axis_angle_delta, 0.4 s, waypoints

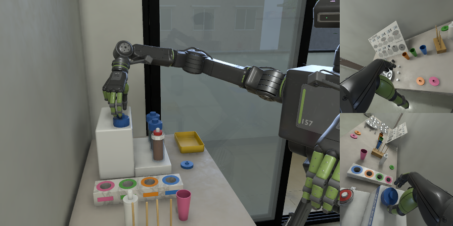R 498 -522 257, -1 0 -100, 73 68 -1, 62, tips 14 8 125, 24 85 125, 6 85 126, -10 41 59, -22 40 54. L 450 157 276, 0 0 -100, -100 0 0, 96, tips 15 12 123, 21 -106 124, 4 -106 125, -13 -107 122, -28 -104 102. Base. Camera 925 315 553, -58 -75 -32, -79 61 0

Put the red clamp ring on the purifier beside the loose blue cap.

right position: -7.0 3.2 1.6; rotation: 0.00 0.01 -1.00 6.0; gripper: 6.3; thumb: 0.0 0.0 0.0; index: 0.0 0.0 0.0; middle: 0.1 0.0 0.0; ring: 0.0 0.0 0.5; little: 0.1 -0.1 0.4
left position: -0.1 0.0 0.0; rotation: -0.59 -0.80 0.11 0.1
base: 0.0 0.0 0.0
